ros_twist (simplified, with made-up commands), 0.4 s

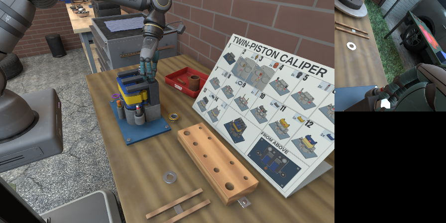R 486 -50 178, 1 0 -100, -77 -64 0, 10, tips 13 27 104, 20 48 106, 5 50 106. Base. Camera 306 -563 457, 32 72 -62, 90 -43 -3

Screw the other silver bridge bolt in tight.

twist: {linear: {x: 0.000, y: -0.003, z: 0.000}, angular: {x: 0.00, y: 0.00, z: -0.11}}
gripper: {position: 0.000}
thumb: {thumb_x: 0.000, thumb_y: 0.000, thumb_z: 0.000}
index: {index_x: 0.000, index_y: 0.000, index_z: 0.000}
middle: {middle_x: 0.000, middle_y: 0.000, middle_z: 0.000}
cmd_vel: {linear: {x: 0.000, y: 0.000}, angular: {z: 0.000}}
